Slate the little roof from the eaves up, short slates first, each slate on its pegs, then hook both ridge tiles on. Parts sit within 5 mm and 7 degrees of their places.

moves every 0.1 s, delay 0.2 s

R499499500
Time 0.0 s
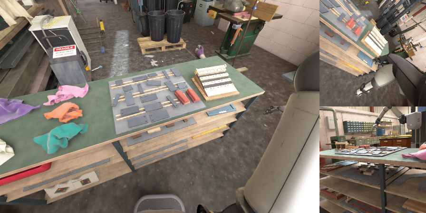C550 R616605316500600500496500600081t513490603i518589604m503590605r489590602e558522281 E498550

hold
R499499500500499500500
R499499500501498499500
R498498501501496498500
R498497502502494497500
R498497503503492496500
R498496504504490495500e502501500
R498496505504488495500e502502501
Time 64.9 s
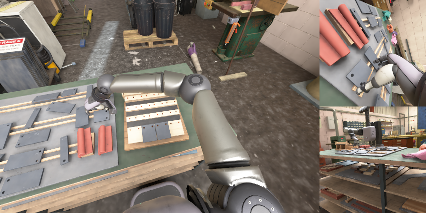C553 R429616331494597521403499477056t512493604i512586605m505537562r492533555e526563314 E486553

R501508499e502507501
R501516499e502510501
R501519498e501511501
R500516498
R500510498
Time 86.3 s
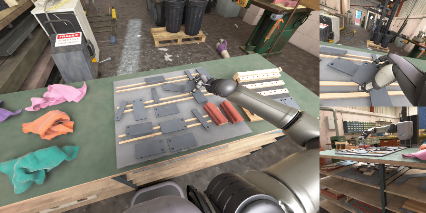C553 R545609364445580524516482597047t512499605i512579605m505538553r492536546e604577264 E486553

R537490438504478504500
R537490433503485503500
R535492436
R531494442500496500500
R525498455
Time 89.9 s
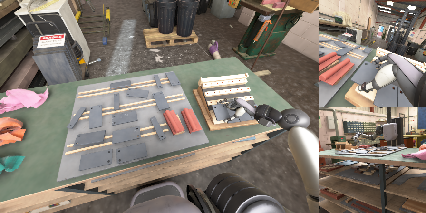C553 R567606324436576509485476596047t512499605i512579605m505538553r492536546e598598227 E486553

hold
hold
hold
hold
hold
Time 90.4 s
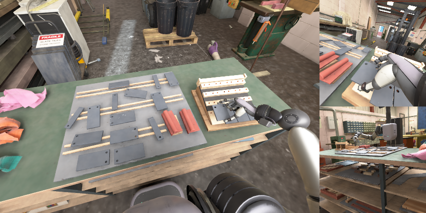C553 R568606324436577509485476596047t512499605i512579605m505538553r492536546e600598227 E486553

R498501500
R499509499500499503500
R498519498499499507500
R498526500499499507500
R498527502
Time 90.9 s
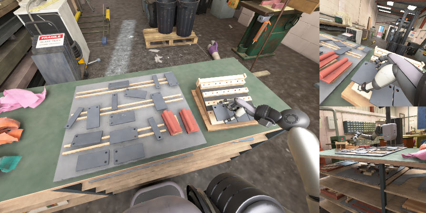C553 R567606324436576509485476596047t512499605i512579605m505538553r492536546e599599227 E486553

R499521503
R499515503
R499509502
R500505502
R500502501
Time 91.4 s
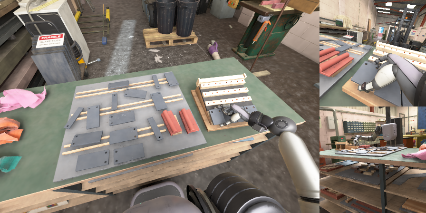C553 R567616325431572508486476596047t512499605i512579605m505538553r492536546e598601226 E486553

R500501501
hold
hold
hold
Rt500509501i501491501
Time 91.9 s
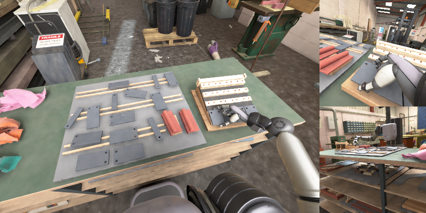C553 R567618325431572508486476596047t512499605i512579605m505538553r492536546e598602227 E486553

Rt500503500i500497500
R499499500t500499500i500501500
Rt500498500i500502500
Rt500497500i500503500
Rt500497500i500503500
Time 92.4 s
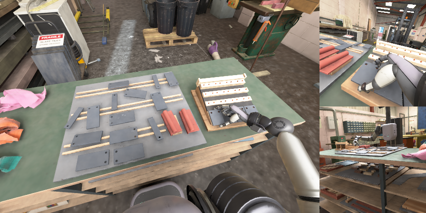C553 R567618325431572508486476596048t512498604i512580605m505538553r492536546e598602227 E486553

Ri500503500m500500501r500499501
Ri500503500m500499505r500499504
Rt500499500m500498506
Rt501499500m500499506r500499505
Rm500500505r500499505
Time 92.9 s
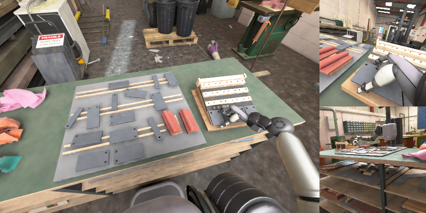C553 R567617325431572508486476596055t512494604i512585605m505537554r492535548e598602227 E486553

R499499500r500499505
R499498500
R499496499m500500501
R499494499m500500501
R499488497e499501499
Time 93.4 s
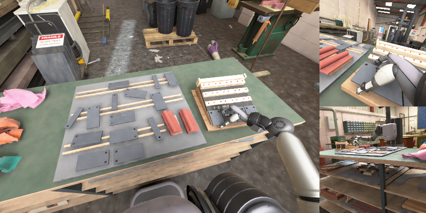C553 R567617325431572508486476596055t513493604i512584605m505536561r492534555e598602227 E486553

R500483496
R500480496
R500480496
R499486497
hold
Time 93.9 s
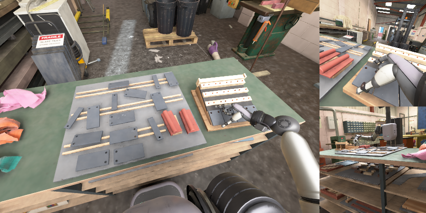C553 R568613324431572508486476596055t513493604i512584605m505536562r492534555e597601226 E486553

hold
hold
hold
R494496503500500499500t500509500i500493500
R487494506500500497500t500512500i500489500
R474492511499500494500t500511500
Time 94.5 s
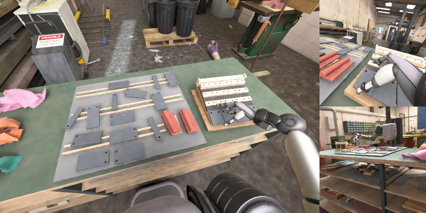C553 R568609323431572508486476596055t513493604i512584605m505536562r492534555e598600226 E486553

R462493515499500491500t500510499i500491499
R448495520498500489500t499511500i500489500e516475529
R437497522498501487500t500512500i500488500e517470541
R428499522498501487500t500511500i500488500
R423499521499501488500t500508500i500495500
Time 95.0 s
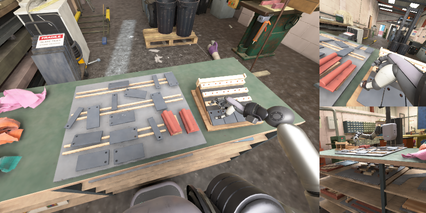C553 R557607328438578507484478596032t513509604i512569605m505536562r492534555e602594231 E486553

R419501518499500489500t500502500i500496500
R418501515499500489500t500502500
R417502512499501489500t500502499i500494499
R417502509499501490500t500502500i500499500
R416503506499501490500t500504499i500496499
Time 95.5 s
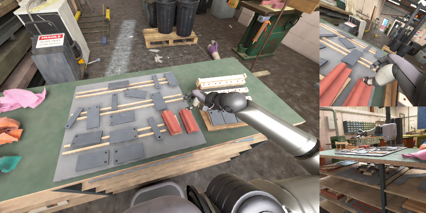C553 R526607336453588504480485597017t513519605i512559605m505536562r492534555e605578259 E486553

R416504503499501490500t500500501i500501500
R416504499499501490500i500501500
R416504495499500489500t500499500e414470563
R416505491499500489500
R416506487499500488500
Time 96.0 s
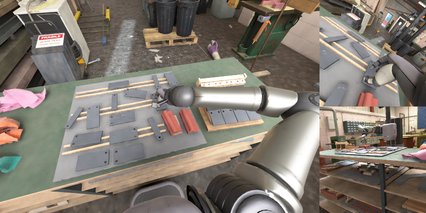C553 R493609339467595503480490597013t513521605i513557605m505536562r492534555e584557295 E486553

R417508482499500487500
R420509477499500486500e400491515
R429510475499500486500e407498505
R440512474499500486500e420504498
R457513478499500489500e439504494
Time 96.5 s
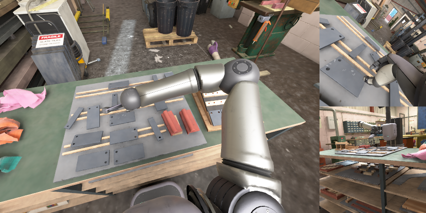C553 R460613334485599501479496598014t513521604i513558605m505536562r492534555e545549311 E486553

R472513483500500493500e460507495
R486509490500500497500e478505497
R494505495
hold
R500500500500500500500
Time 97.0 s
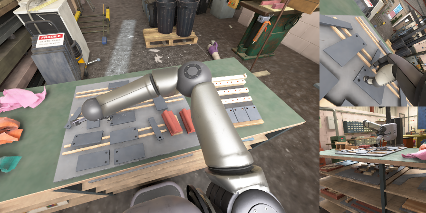C553 R443618326500600500479500598014t513521604i513558605m505536562r492534555e521551310 E486553

hold
hold
R500505499
R501511499500499500500
R500514499
R500513499
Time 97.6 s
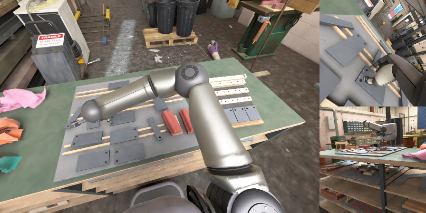C553 R442619326500600500479500598014t513521604i513558605m505536562r492534555e520551310 E486553

R500509499
hold
R499503498
R498503497
R497502495
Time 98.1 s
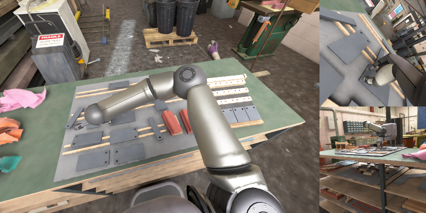C553 R442623326500600500478500598014t513521604i513558605m505536562r492534555e519553311 E486553

R496502493t500499501
R496502493t501498501
R496502493
R497500495t502496501
R498497497t502495501
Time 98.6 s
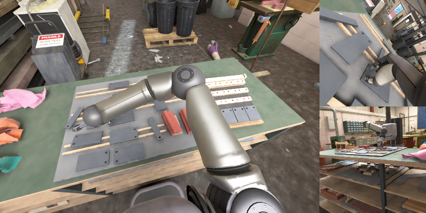C553 R441623324500600500478500598012t511523604i513558605m505536562r492534555e518553310 E486553

R499492498t503494501
R499488498
R500489499t501500500
R500493499t499502500
hold
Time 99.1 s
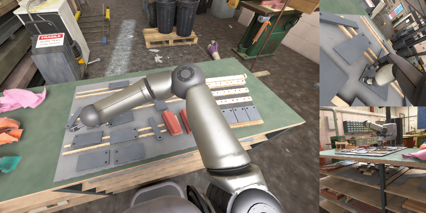C553 R441621323500600500478500598017t514518605i513558605m505536562r492534555e518552310 E486553

hold
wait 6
R502494499t500492500i500508500
R505489500t500483500i500517500e507497501
R514484503t500481500i500519500e517493502
R523484506e526492503
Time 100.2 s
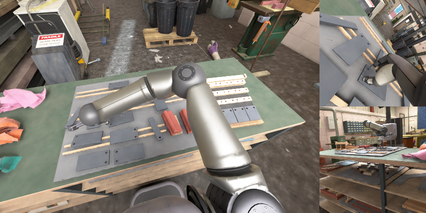C553 R441620323500600500478500598016t513520605i513559605m505536562r492534555e518551309 E486553

R531489508e532493504
R532497508i500502500
R524506506
R514511503
R506510501
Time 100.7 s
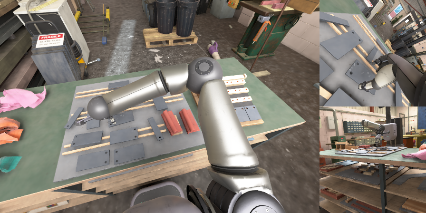C553 R450615326500600500478500598044t513501605i513578605m505536562r492534555e528548311 E486553

hold
hold
hold
hold
R494497498500498499500t500507500i500492500
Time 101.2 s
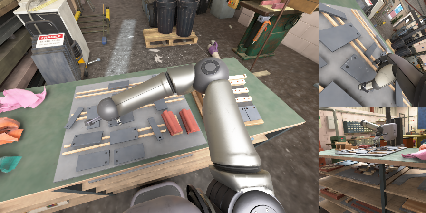C553 R454618327500600500478500598045t513500605i513578605m505536562r492534555e531549311 E486553

R487495497500497499500t500510500i500488500
R474494494500495500500t500510500i500488500
R465496492500494500500t500509500i500488500e473504497
R466501491500493500500t500508500i500490500e473507497
R475506493500495500500t500508500i500495500e481510499
R487506496t500501500e490505499
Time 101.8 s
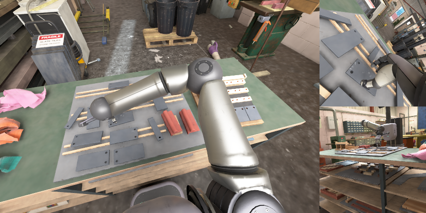C553 R447616326500600499473501596028t513511605i513565605m505536562r492534555e526549311 E486553

Rt500503499i500493499m500500499r500500499e496503500
Rt500503500i500498500m500500501r500501500
Rt500504499i500497499m500501500r500501500
Rt501508499i501494499m500500499r500500499
Rt500501500i500499500m500501500r500499500
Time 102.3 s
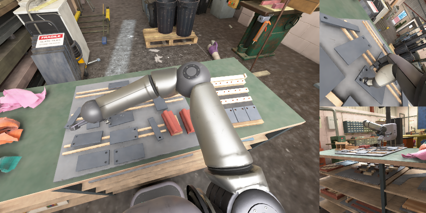C553 R441618324501600499469501595017t513517604i513557605m505536562r492534555e521551310 E486553

R500503500t500504499i500496499m500500499
R499509500501499500500t499498501i499504501m500500501r500500501
R499513500
R499514499
R500511499500500501500
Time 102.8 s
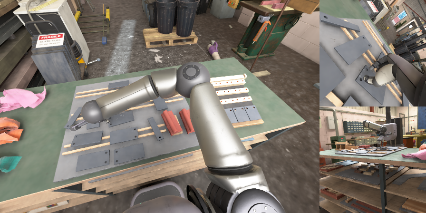C553 R441619324500600500469501595011t513522604i513554604m505537562r492533555e520551310 E486553

R500507499
R500504499
R499503498
R498503496
R497503494
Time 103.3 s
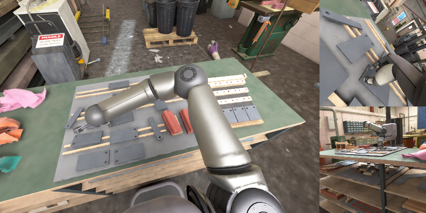C553 R441623324499600500469500595014t512520605i512558606m505537562r492534556e519553311 E486553

R497503493t501500500
R496503492
R497502494i501499499
R498500495
R499495497t502498499i501498499
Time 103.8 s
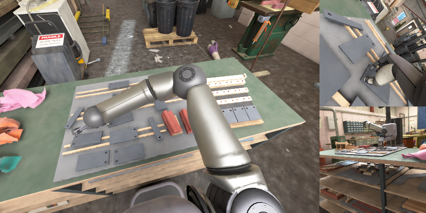C553 R440623323499600500469499595014t512522604i512559606m505537562r492534556e518553310 E486553

R499490498
R499488499t501498500
R500491499t500500501i500500501
hold
hold
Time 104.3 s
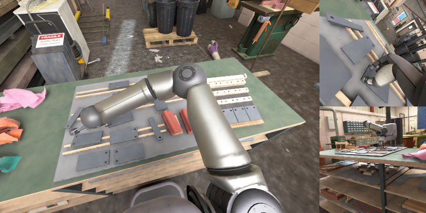C553 R440621322500600500469500595014t513520604i513558605m505537562r492534556e519551310 E486553

hold
hold
R505496501t499497500i499503500e506501502
R511492504t499488500i499512500
R524490509t500480500i500520500
R533490512t500482500
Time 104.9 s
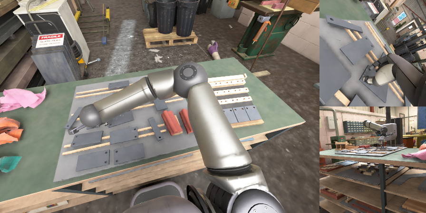C553 R440619322500600500469500595015t513520605i513558606m505537562r492534556e519551310 E486553

R532496511
R523501508499500499500
R512504504
hold
R501501500500500500500
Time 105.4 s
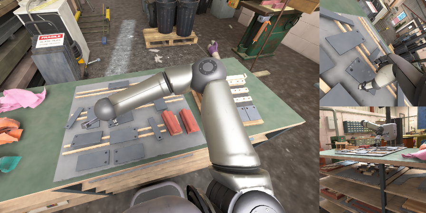C553 R451617326500600500469500595045t513500605i513578606m505537562r492534556e530548311 E486553

hold
R500500499
hold
R497498499t500507500i500493500
R492496498500499500500t500510500i500489500e495502500
R483494495t500510500e487502499
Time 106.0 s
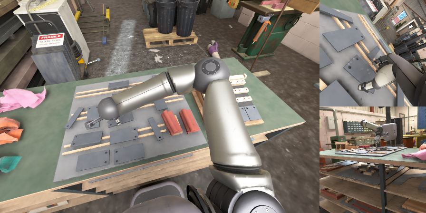C553 R452618326500600499469501595045t513500605i513578606m505537562r492534556e531549311 E486553

R473495492501498500500t500509500i500490500e477503498
R469498492501498500500t500508500i500489500e472504497
R474504493t500508500i500495500
R484507496t500508500i500494500
R493505498500499500500t500502499i500494499
